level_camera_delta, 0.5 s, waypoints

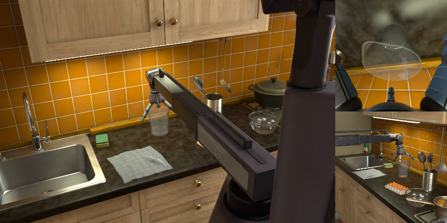R -77 773 1676, 6 97 22, -92 -3 39, 142, tips 0 -108 128, 94 54 130, -93 54 131. Camera 900, -2 42 91, 100 4 0

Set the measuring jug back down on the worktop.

R500496499506500498500t500500500i500500500m498500498
